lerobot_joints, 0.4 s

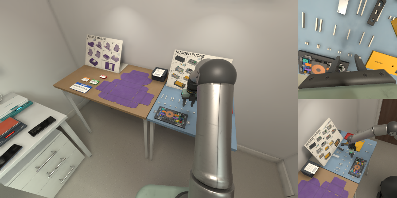R joints 1 42 -8 89 6 50 -14, 613 -69 59, -1 -1 -100, 4 -100 1, 45. Torso joints 526. Base. Camera 14 156 690, 71 5 -70, 7 -100 0
{"j1.pos": 0.8, "j2.pos": 41.7, "j3.pos": -8.4, "j4.pos": 88.9, "j5.pos": 6.4, "j6.pos": 50.3, "j7.pos": -13.6, "grip.pos": 41, "t1.pos": 525.7, "forward.pos": 0.0, "left.pos": 0.0, "turn_left.pos": 0.0}

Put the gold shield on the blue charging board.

{"j1.pos": 11.7, "j2.pos": 50.8, "j3.pos": -5.5, "j4.pos": 70.9, "j5.pos": 5.1, "j6.pos": 58.4, "j7.pos": -37.7, "grip.pos": 31, "t1.pos": 525.8, "forward.pos": 0.0, "left.pos": -0.1, "turn_left.pos": 0.0}
